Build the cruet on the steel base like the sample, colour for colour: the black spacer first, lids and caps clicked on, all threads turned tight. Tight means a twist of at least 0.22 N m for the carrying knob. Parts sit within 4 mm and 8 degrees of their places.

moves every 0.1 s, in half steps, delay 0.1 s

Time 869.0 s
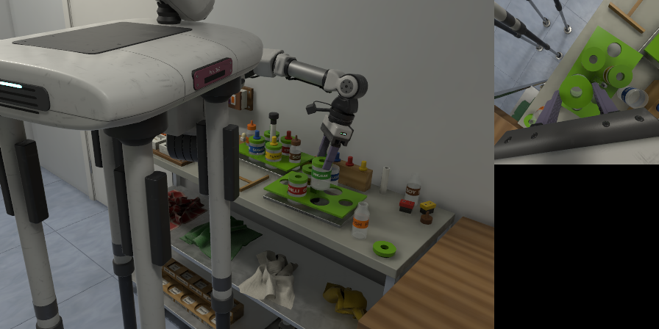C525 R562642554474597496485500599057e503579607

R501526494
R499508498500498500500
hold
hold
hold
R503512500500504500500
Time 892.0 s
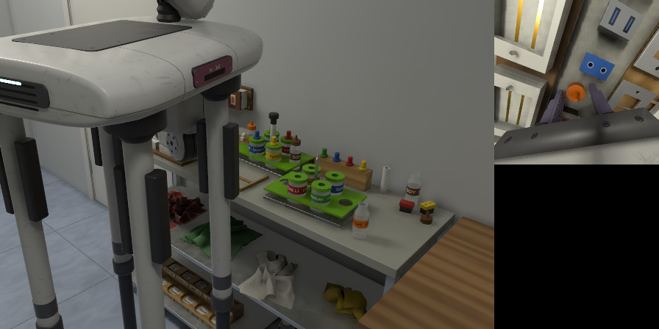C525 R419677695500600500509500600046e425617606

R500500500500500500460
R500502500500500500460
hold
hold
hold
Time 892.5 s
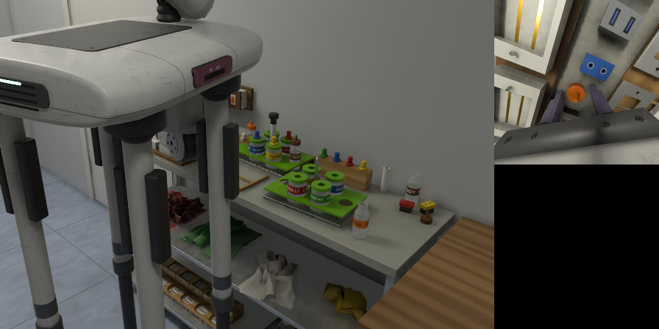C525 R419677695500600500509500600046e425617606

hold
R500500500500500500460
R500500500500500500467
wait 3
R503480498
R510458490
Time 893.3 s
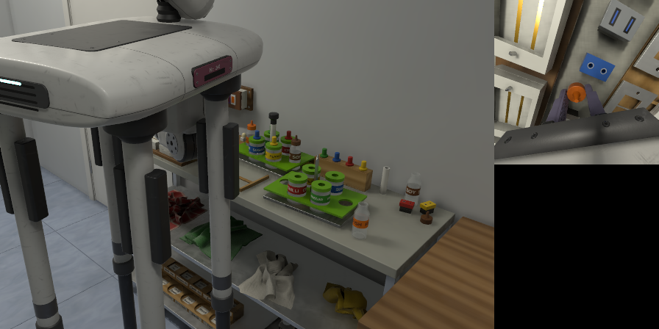C525 R419677695500600500509500600032e425617606

R522438476
R540438460
R558450441
R571468425
R578480415
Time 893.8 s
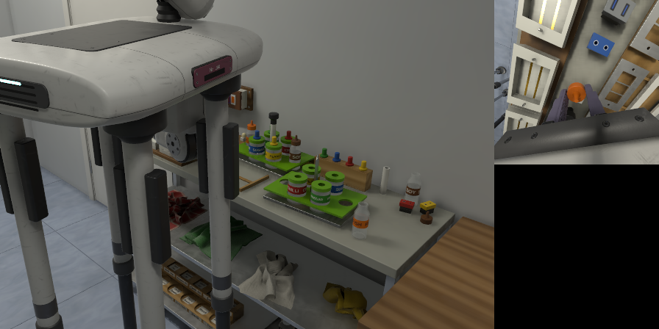C525 R426665688499600500509500600032e415611599

R581484415
R581486415
R582488417
R581488415
R581488415e483508481
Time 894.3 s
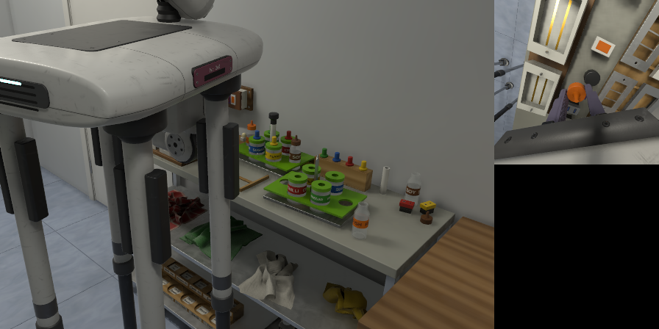C525 R446661667499600500509500600032e405610588

R581490415499500498500e488506484
R582490417
R581492415499500498500
R582486417
R581490415
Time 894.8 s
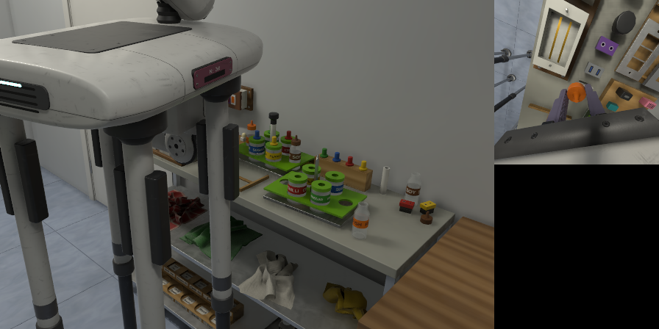C525 R466658647499600500509500600032e402610585

R584490416
R582488417
R581488415
R580490416e530492533
R581490415e538492539
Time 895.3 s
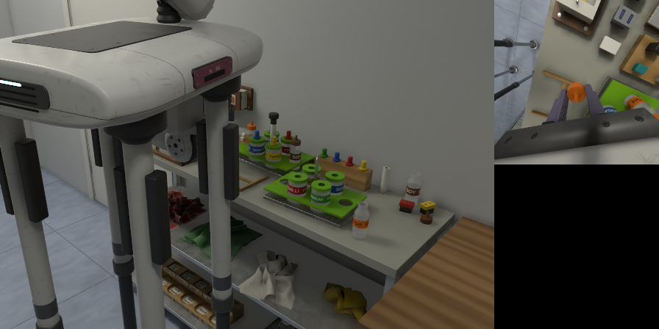C525 R486655626500600500509500600032e405607589

R582490417e547488545
R580490416e554484547
R580490416
R580488416
R581488415
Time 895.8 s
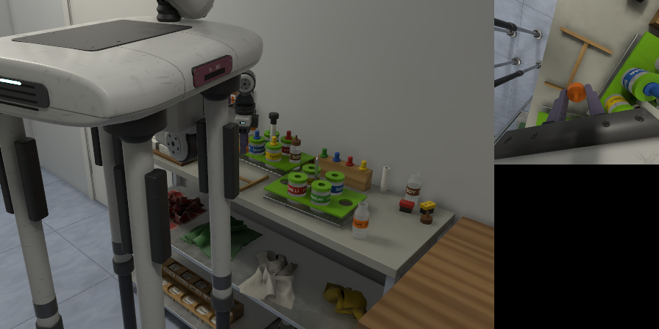C525 R507653605500600500509500600032e417603600

R580490416
R580490416
R580490416
R581490415
R581490415
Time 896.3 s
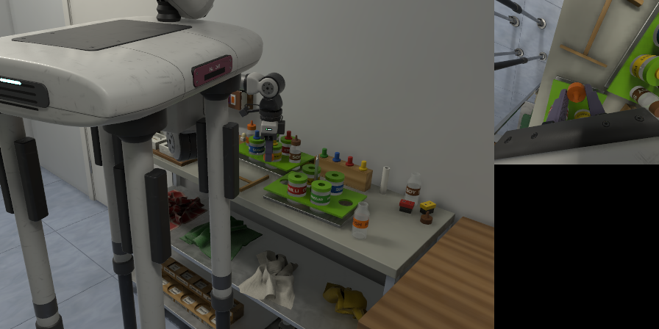C525 R527650584500600500509500600032e442595612

R580490416
R580492416
R580494416
R581494415
R580492416
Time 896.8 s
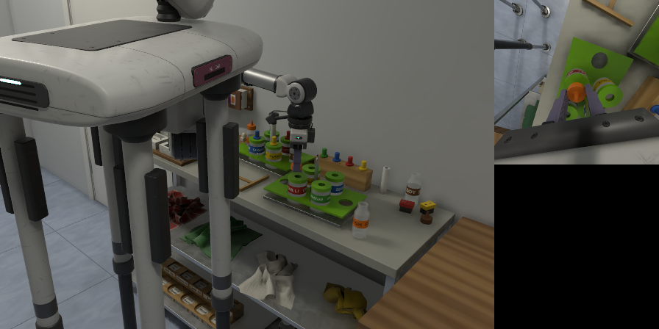C525 R547648563500600500509500600032e474587616

R580494416e628490470
R580494416
R581494415
R580492416500500500500
R578494418
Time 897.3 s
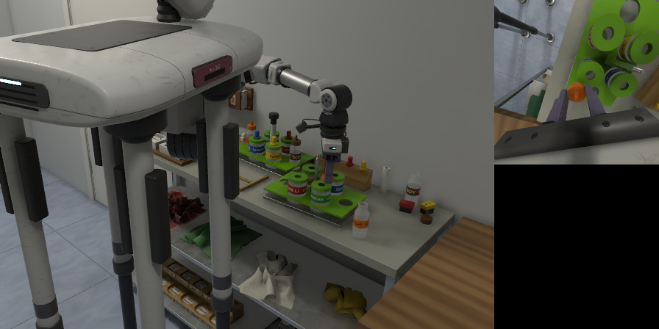C525 R567647542500600500509500600032e506583608

R573494424
R565496433
R548496448
R535498463
R518498481
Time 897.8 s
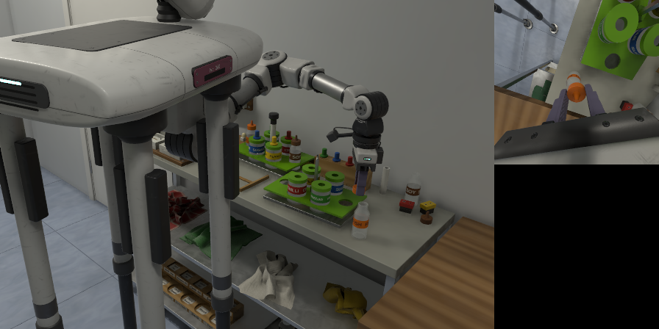C525 R584645524500600500509500600032e528582594

hold
R500500500
hold
hold
R497516502498500484500
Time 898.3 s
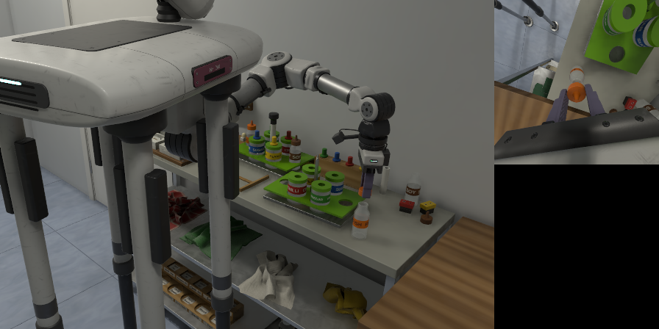C525 R587645522500600500509500600032e530582591

R491530504497500470500
R488532504497500460500
R491524502497500460500e457506536
R496516501497500460500e464524535
R500512500495500464500e471544537
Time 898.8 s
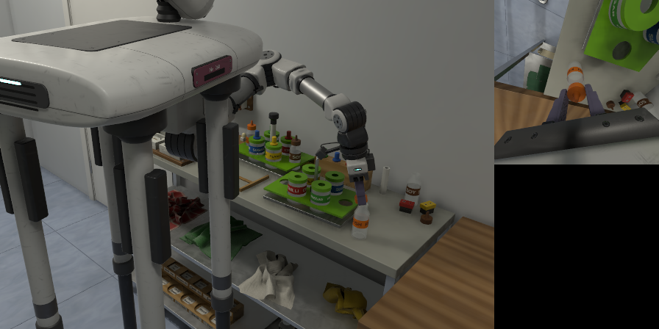C525 R585651523527596498509499600032e522582598

R506506498496500475500e485536524
R512502499
R513500497
R512500499501500504500
R508502501502500516500
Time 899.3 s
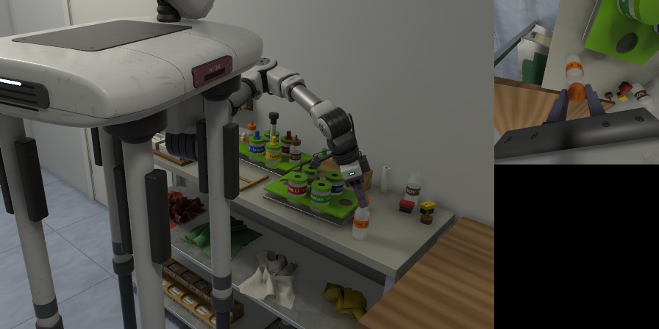C525 R587652522540591497509500600032e520589602

R506504501503500530500
R503506500504500538500
R500506500505500539500
R498508501505500539500
R497508500502500536500
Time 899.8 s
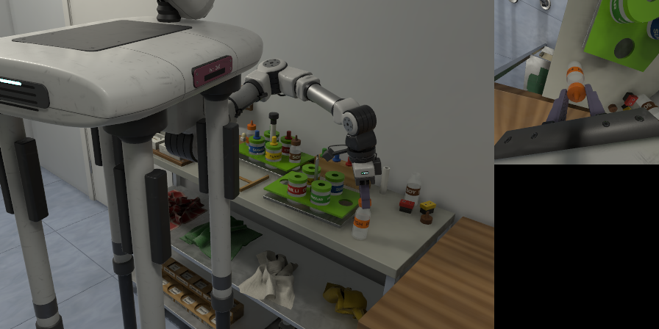C525 R588653522515599499509500600032e527588597

R494508499501500524500
R493508500501500512500
hold
R497502500
hold
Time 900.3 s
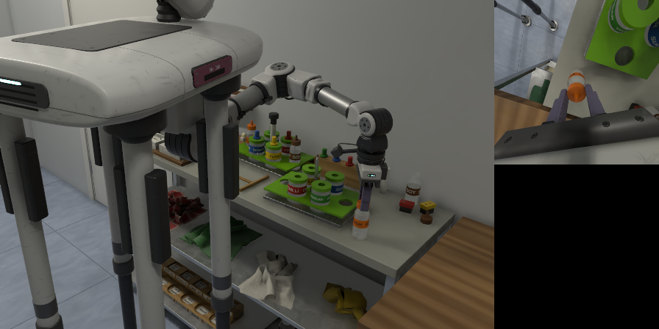C525 R587655522500600500509500600032e532590593

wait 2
R500508500
R500518500
R498522501
R498528501
R498532501
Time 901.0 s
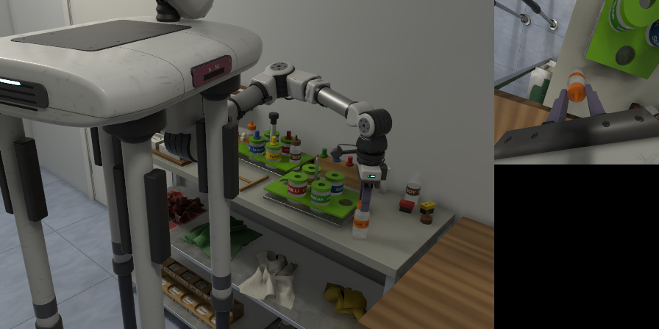C525 R587655522501600500509500600032e532590593

R498534501
R498536501
hold
hold
hold
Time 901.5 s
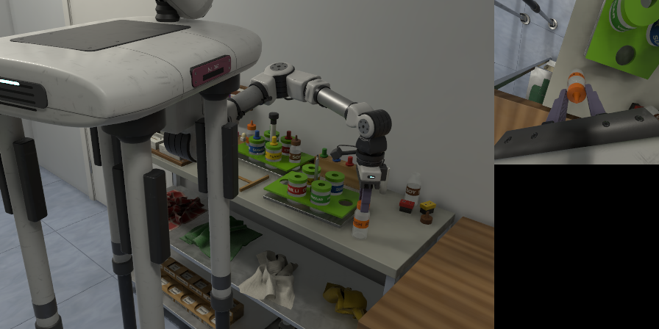C525 R587656522501600500509500600032e532590593

R497514500
R497494502
R495470514500496503500
R493446530500488500500
R491436554500478500500
R489446574500470500500
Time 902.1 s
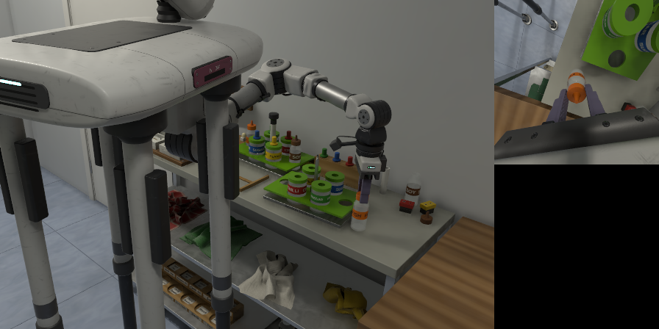C525 R586649526501600500504500600032e530588594

R487462585500466500500
R486478584500466500500
R487490575501470502500
R490496566501474502500
R493500550500480500500
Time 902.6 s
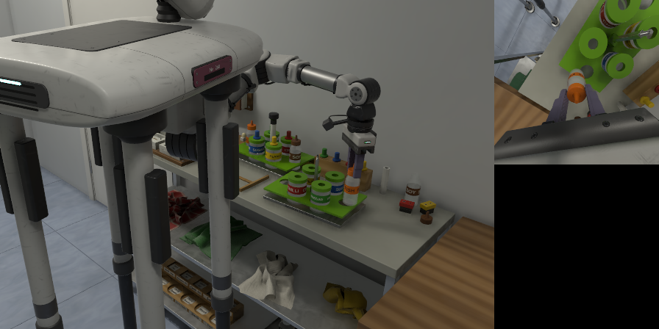C525 R583642546500600500477500597032e515583603

R495500536500484500500
R497502520
hold
hold
hold
R500512497500504500500
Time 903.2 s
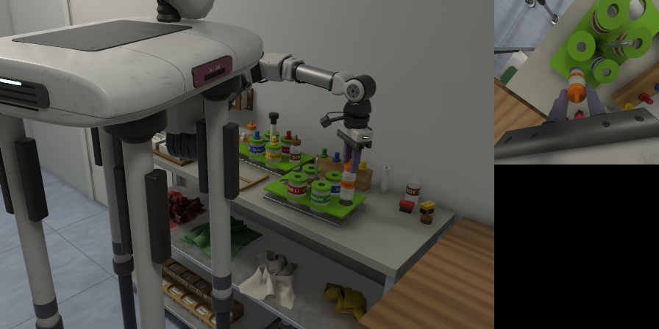C525 R582642552500600500468500595032e510582606

R500526497500510500500
R500532497500520500500
R502528499500528500500
R500520497500534500500
R499516498500538500500
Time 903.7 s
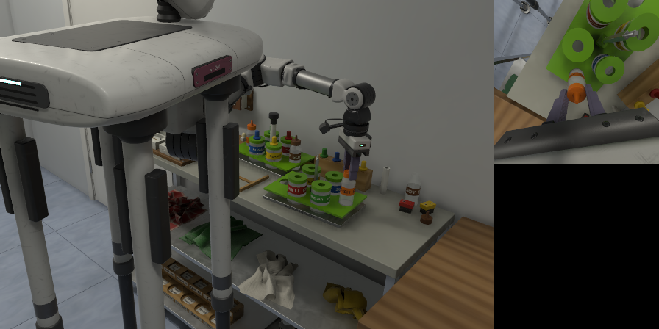C525 R582648552500600500482500598032e511585606

R499516498500538500500
R499520498500536500500
R499520498500522500500
R499518498
R500512500
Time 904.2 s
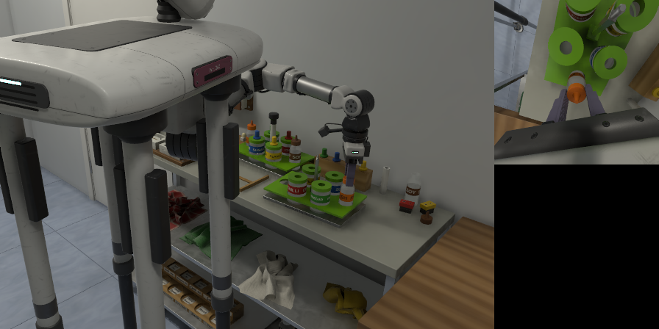C525 R582652551500600500509500600032e512590607

R500508500e500510503
Re500510503
hold
hold
R500508500500500500510
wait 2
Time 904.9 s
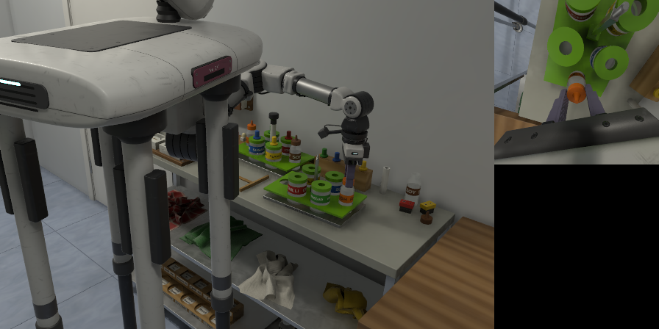C525 R581653551500600501509499600032e512591607

hold
hold
hold
R503488500500502500500
R506470501498504501500
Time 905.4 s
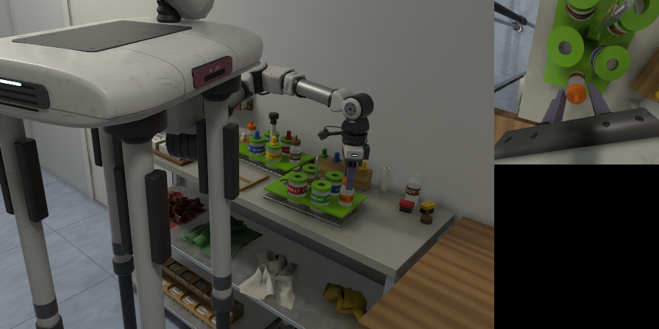C525 R581654551500600500509500600042e512591607

R519460498501510504500
R538464494502520509500
R554482489501528512504
R564504489503534513500
R567520489505536514500
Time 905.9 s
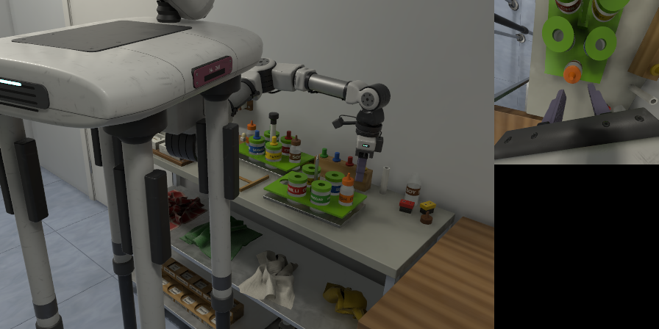C525 R590647550494600501524500597042e519589603

R570526489505538514500
R570528489507538512500
R570528492507538512500
R570528492510536513500
R571528491511536511500
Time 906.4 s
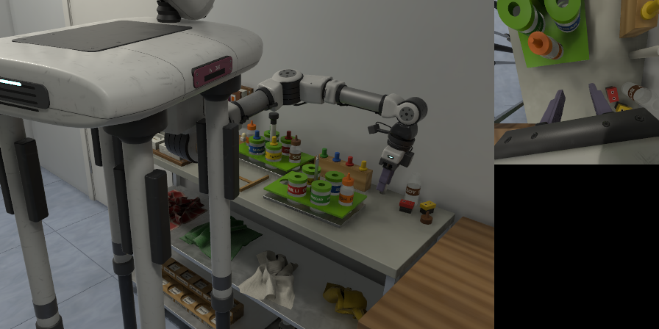C525 R607653548484598510554501584046e538594589

R570528489510538510500
R571526491510538510500
R572526492512538509500
R572526492513538507500
R571526494512536506500
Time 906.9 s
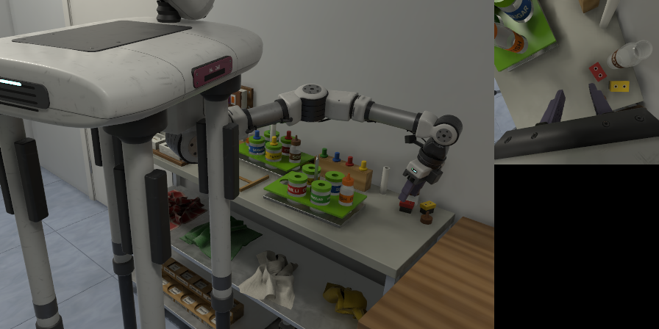C525 R625659546479595524578501563046e553599568

R564524494511532504500
R554520494508526504500
R540512497507520502500
R526508498506514501500
hold
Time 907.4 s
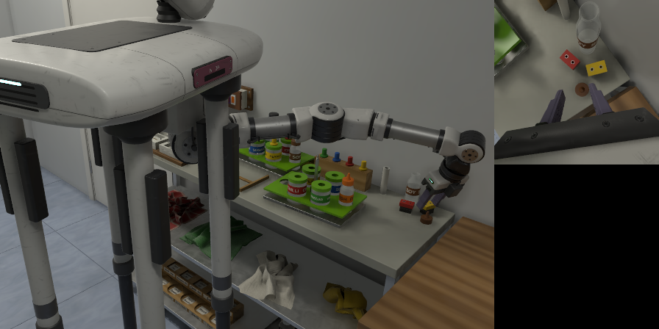C525 R638664544482592536590501544046e561606546

hold
R501500502
hold
hold
R503514500
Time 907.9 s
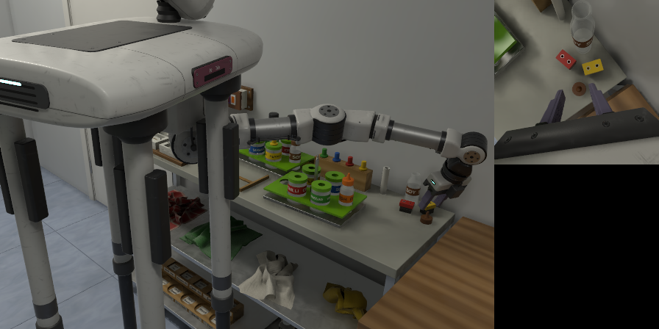C525 R639664544483591537591500542046e562607544

R504528502
R503542500
R501546502
R500540500
R500530500
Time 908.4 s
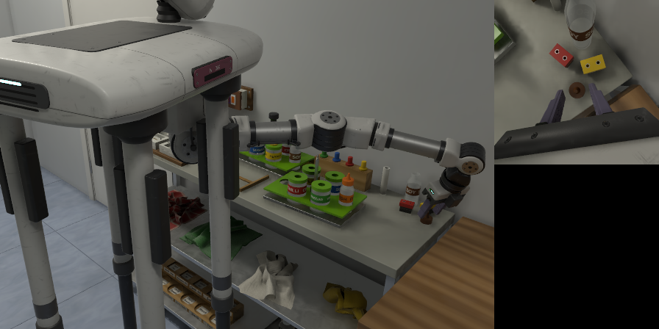C525 R640672545483591537591500542046e562610542

R502516499
hold
hold
R500500500500500500460
R500500500500500500460
R500500500500500500460
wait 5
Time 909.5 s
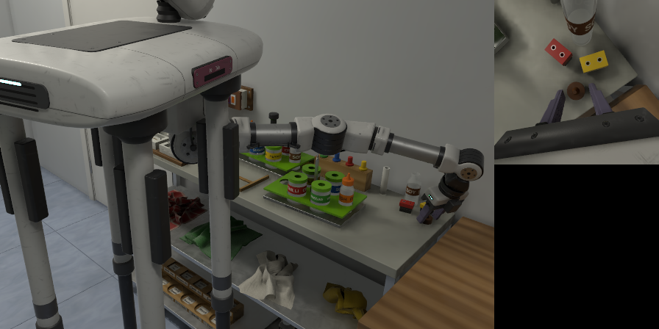C525 R640675544483591537591500542046e562613542

R500500500500500500460
R500500500500500500490
R500500500500500500490
R500500500500500500490
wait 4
R498482504500502500500
R497460510500506500500
R497438522500516500500
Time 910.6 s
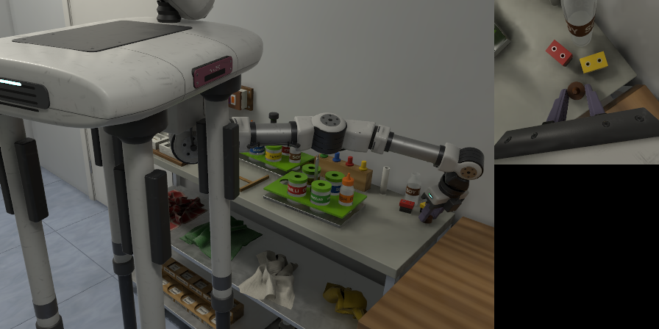C525 R640673545483591537591500541032e562612542

R495430536500526500500
R495424546500534500500
R493424550500538500500
R492426552498540501500
R492432552498540501500
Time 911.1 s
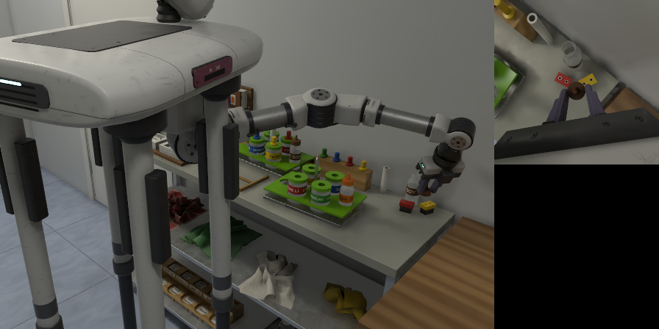C525 R638656555494591540599499516032e557599557

R495444552500538500500
R493458550500538500500
R494472545500534500500
R493482540500530500500
R496490531500524500500
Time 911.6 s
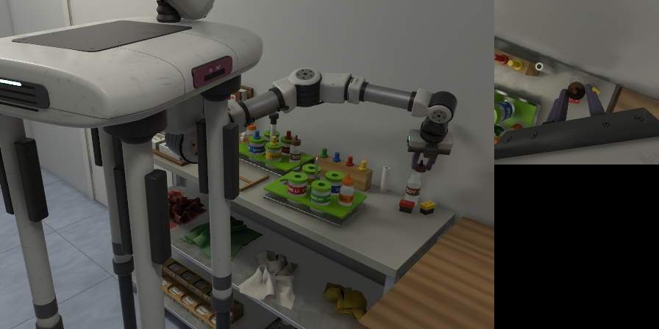C525 R636644567507591540599500484032e548589572

R497492522500516500500
R499496511500508500500
hold
hold
hold
R499512496515500496500
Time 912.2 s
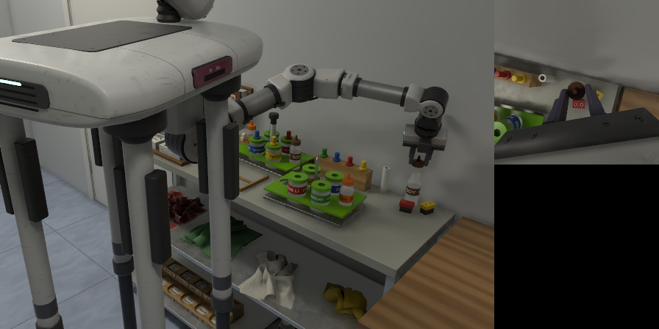C525 R635643571511591540597500474032e545588577

R498524491530502493500
R499530486540502490500
R499524488540500490500
R500518493539500488500
R500512497536500490500
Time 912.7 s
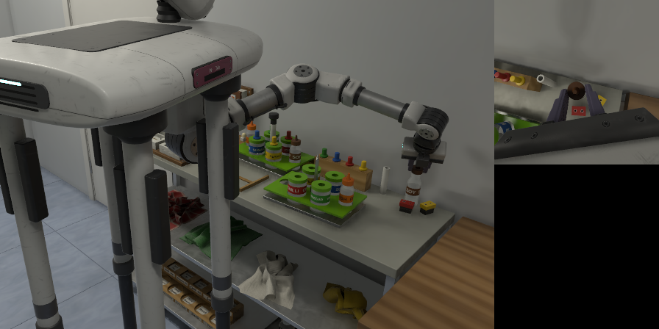C525 R635648569516579559597500474032e547587573

R501506504522500493500
R503502510510500497500
R503500513500500500500
R501502512496500501500
R502502509484500505500
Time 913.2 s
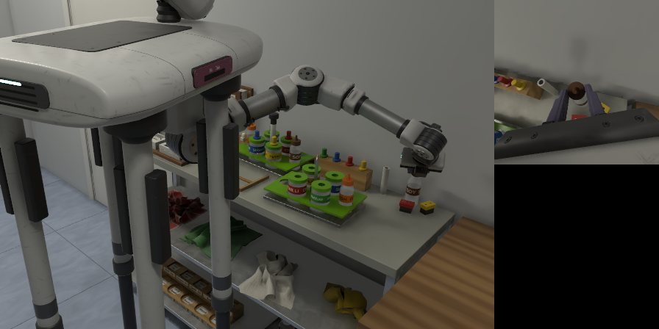C525 R636650570519567572597500474032e549587570

R500502507473500508500
R502502506464500510500
R502506503460500510500
R501508504461500512500
R500508500464500510500
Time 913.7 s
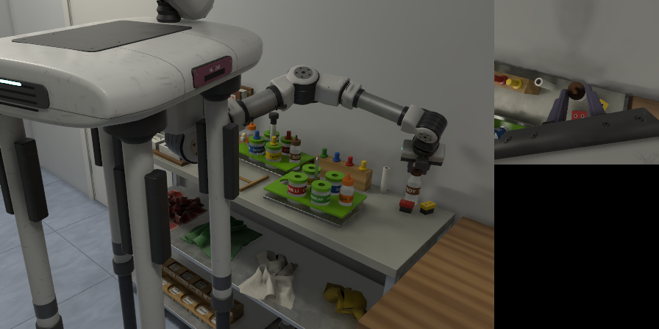C525 R636650572515582555597500474032e546589575

R499508496476500505500
R498508494
R498506494498500501500
hold
hold
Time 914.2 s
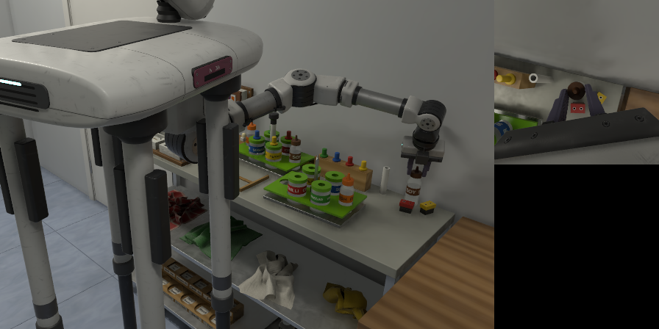C525 R636652571511591540596500474032e545592578

hold
R500508500
R500516500
R500520500
R500526500498500501500
R500530500
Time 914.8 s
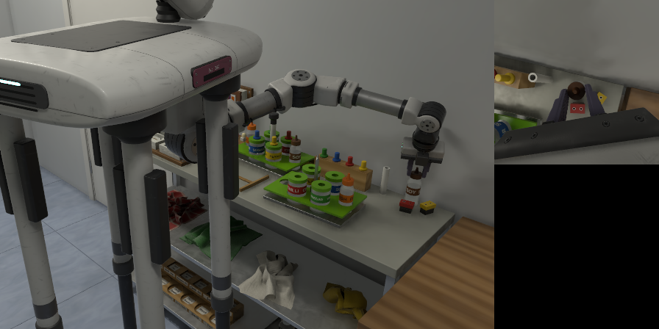C525 R636653571511591540597499474032e546592578

R500532500
hold
hold
hold
R500510500
R497486500
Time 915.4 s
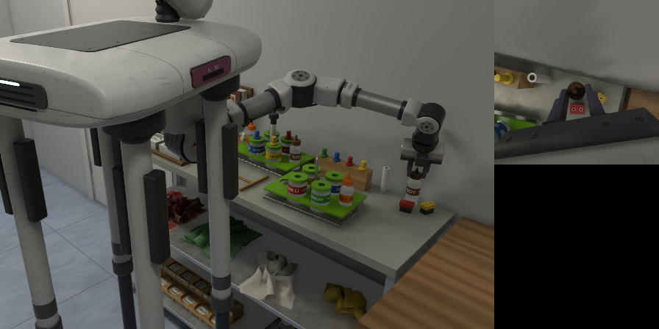C525 R636653571512591541597499474032e546592578

R482454503497496502500
R462424506498492501500
R436418509500488500500
R417430510500486500500
R403442514500482500500
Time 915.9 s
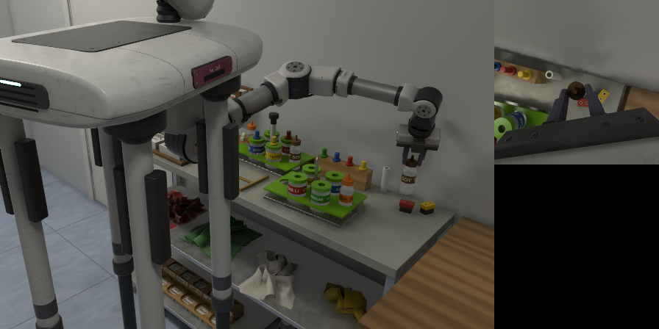C525 R629642572509591540598500478032e541585581

R394450516500480500500
R390456514500480503500e429472552
R390458514500480503500e430490553
R391460515498480501500e426488549
R389462517500480500500
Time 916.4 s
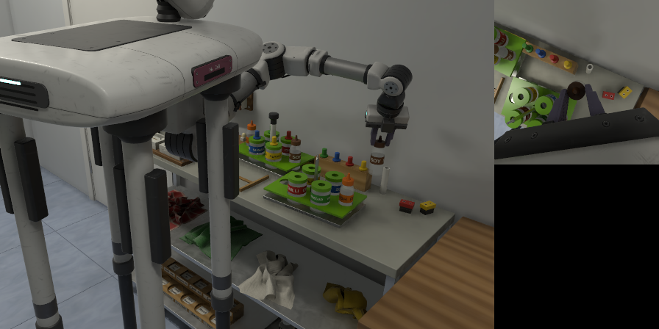C525 R603629575503591540600500493032e523575594

R385472515501480502500
R383484514501478502500
R381494516498478501500
R381498516498478501500
R383500514498478501500
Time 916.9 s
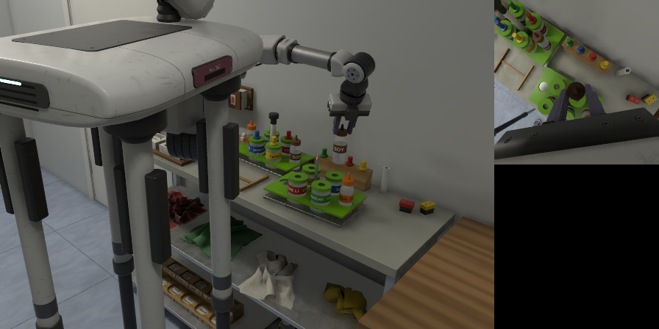C525 R575623578496591541599499511032e502569603

R385504515501478502500
R393518514500480500500
R404536513500482500500
R428558508498486501500
R451570505
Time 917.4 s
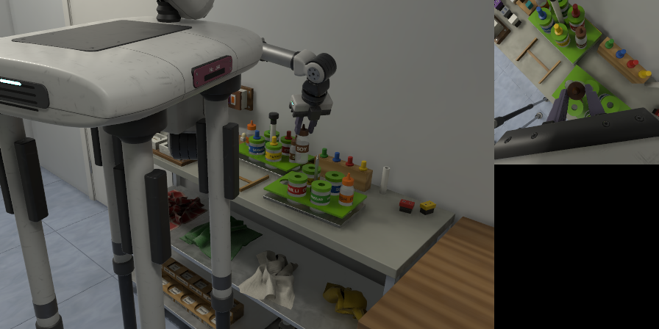C525 R548627582489591539596499528032e479569608

R470564503498494501500
R478548501500496500500
R488526501
hold
hold
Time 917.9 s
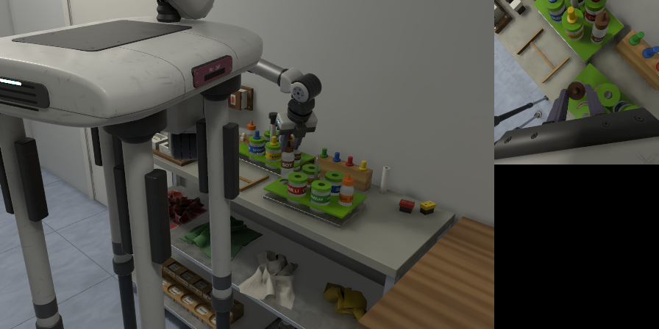C525 R539640582487591539595500532032e474573610

hold
R500512500500504500500
R500526500500510500500
R499532498500520500500e499526511
R500526500500528500500
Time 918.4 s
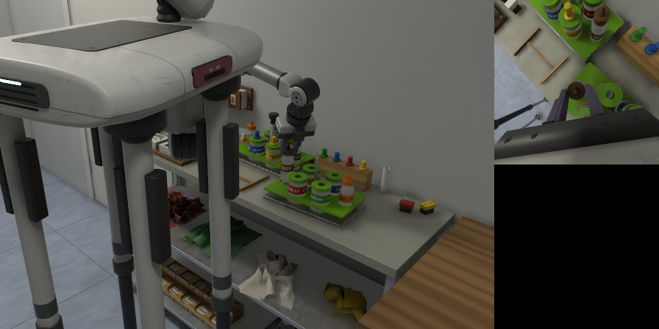C525 R539644582489591539596500528032e474574611

R500520500500534500500
R500514500500538500500
R500516500500538500500
R501518502500536500500
R501520502500522500500
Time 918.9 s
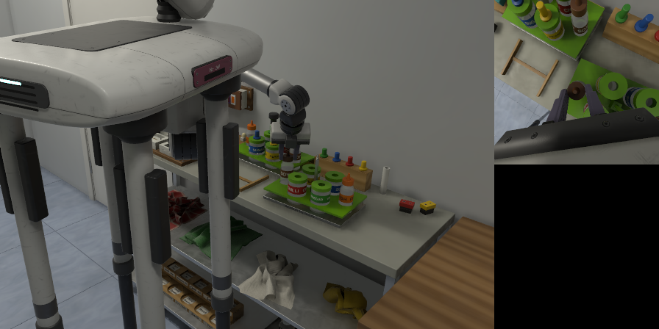C525 R539648582501591541600500498032e470580613

R500518500
R500512500
R500508500
hold
hold
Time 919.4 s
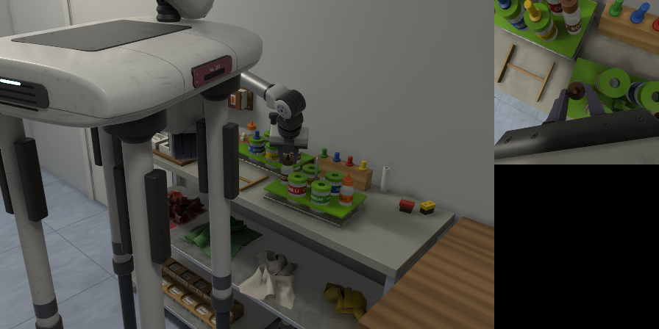C525 R539651583504591541600500491032e468582614

R500508500497500500510
hold
hold
hold
R501506502
R500500500500500500500
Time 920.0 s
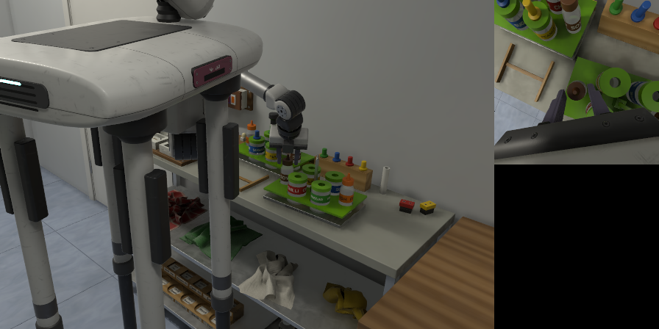C525 R539652582504591541600500491042e468582614

R500494500
R501478502
R507456502
R521434504498502501500
R539426508497504500489
